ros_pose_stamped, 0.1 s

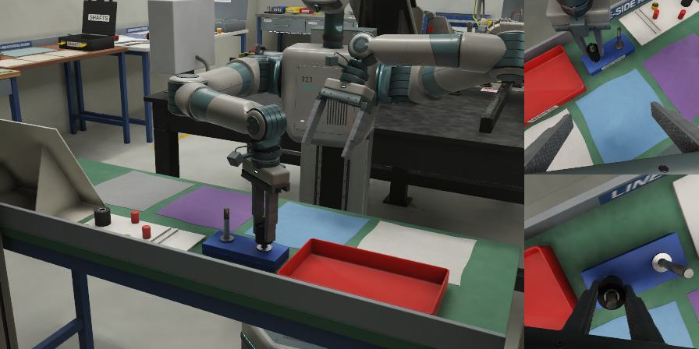R 697 -1 73, 0 0 -100, -64 -77 0, 39. L 483 87 225, 38 -24 -89, -53 -85 0, 128. Base. Camera 1837 370 645, -89 -30 -34, -32 95 1
right_pose: {position: {x: 0.6969, y: -0.0008, z: 0.0727}, orientation: {x: 0.940, y: -0.340, z: -0.002, w: 0.000}}
right_gripper: {position: 0.0391}
left_pose: {position: {x: 0.4825, y: 0.0872, z: 0.2253}, orientation: {x: 0.935, y: -0.267, z: 0.224, w: 0.066}}
left_gripper: {position: 0.1280}
base: {forward: 0.0000, left: 0.0000, turn_left: 0.000}

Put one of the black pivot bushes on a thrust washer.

right_pose: {position: {x: 0.6967, y: -0.0005, z: 0.0627}, orientation: {x: 0.940, y: -0.340, z: -0.001, w: 0.000}}
right_gripper: {position: 0.0003}
left_pose: {position: {x: 0.4825, y: 0.0871, z: 0.2257}, orientation: {x: 0.935, y: -0.267, z: 0.224, w: 0.065}}
